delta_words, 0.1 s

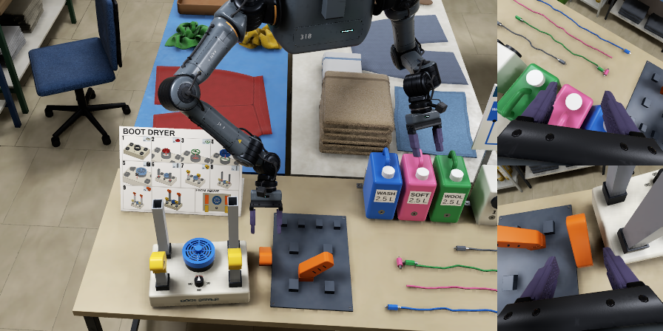R 58 1407 1173, 0 78 -62, -100 1 1, 71. L 564 1227 1344, 20 79 -58, -95 0 -32, 70. Base. Camera 2383, 0 69 72, 100 0 0

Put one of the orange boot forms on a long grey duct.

R down 7 near 4 tipaway 0 L right 0 B500500500
